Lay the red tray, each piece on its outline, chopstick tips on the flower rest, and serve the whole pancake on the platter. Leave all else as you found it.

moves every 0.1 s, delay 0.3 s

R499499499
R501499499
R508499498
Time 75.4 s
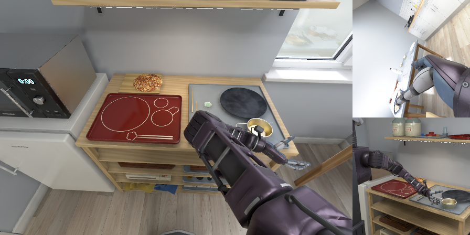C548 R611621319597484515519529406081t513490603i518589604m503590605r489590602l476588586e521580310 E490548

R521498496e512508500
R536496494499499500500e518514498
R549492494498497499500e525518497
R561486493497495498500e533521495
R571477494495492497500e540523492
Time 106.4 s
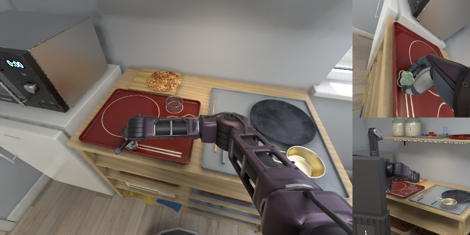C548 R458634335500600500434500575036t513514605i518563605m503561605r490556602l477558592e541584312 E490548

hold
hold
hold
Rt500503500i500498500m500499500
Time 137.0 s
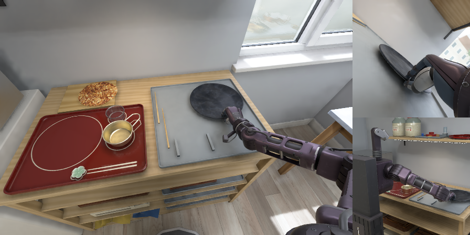C548 R558632370490580559486440579003t513525604i518540605m502542603r487541603l477540592e603580279 E490548

R500491502
R500481504497500500500
R499472506
R499466508497500500500
R499462509497501500500
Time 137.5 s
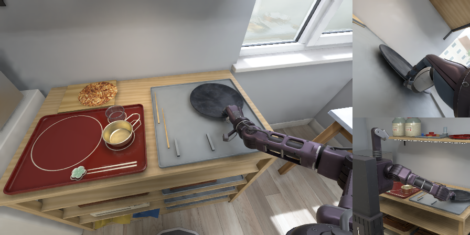C548 R558630371490580559486440579002t513526603i518540605m502541603r488540603l477540592e603580279 E490548

R499459510497501500500
R498458511497500500500
R498458513496500499500t503535480i497478487r503491495
R497460517495500499500
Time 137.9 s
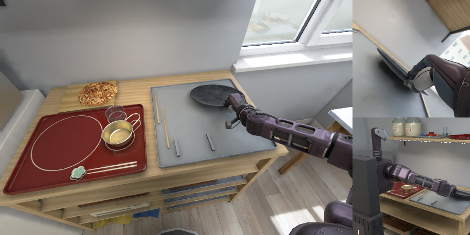C548 R558616374491582557487443581000t514528603i518540605m502540603r489539602l477540592e605572280 E490548

R495462521494501499500e492477518
R495464524493501499500
R495466527492500499500
R494468529491500499500t502532481i497476486
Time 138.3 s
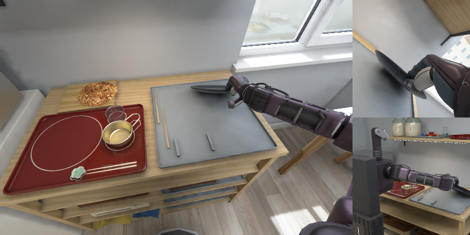C548 R557600380491585552486448584000t514529603i518541605m502540603r489539602l477540592e605564284 E490548

R494470530490500498500
R493470530490500498500
R493469529491501498500i497475485
R494467527492501498500
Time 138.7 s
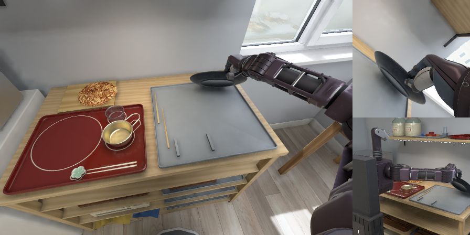C548 R555587392493591540485459590000t514530602i518541605m502540603r489538602l477540592e598555294 E490548

R495464521493500499500
R496459508496500499500
R498456495t500531482i497474484m502493496
R501459487e505481494
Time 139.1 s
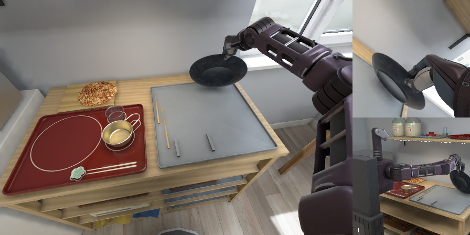C548 R553576403496596527485473595000t514531602i518542605m502540603r489538602l477540592e585547305 E490548

R502466484e510485491
R502474486e509490491
R501480489501500500500e507493493
R499487493
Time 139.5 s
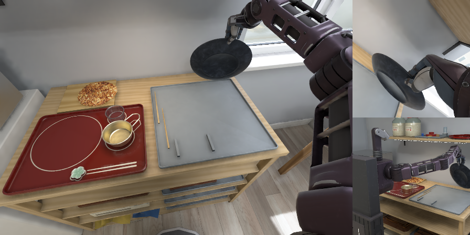C548 R553561402496597524485475596000t514531602i518542605m502540603r489538602l477540592e580539307 E490548

hold
hold
R499496498
hold
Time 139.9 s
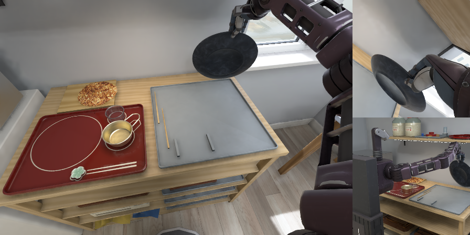C548 R554555399496597524485475596000t514531602i518542605m502540603r489538602l477540592e582535305 E490548

R499496498502499500500t499531483i497474484m502493495 B500501503
B500503510
B499507521
B499511532
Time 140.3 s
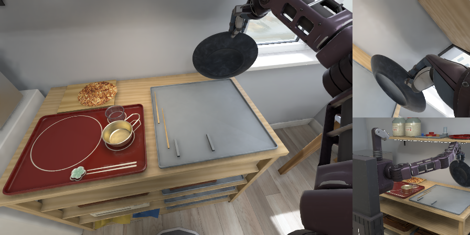C548 R554555399496597525485475596000t514531602i518542605m502540603r489538602l477540592e582535305 E490548

B499514543
B498516552
B498519560
B498521567
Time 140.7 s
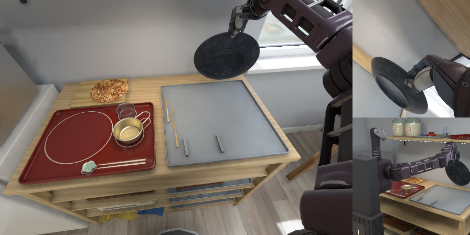C548 R553555399496597525484474595000t514530603i518542605m502540603r490537602l477540592e584536304 E490548

B497523571
B497524575
B497525578
B497525579
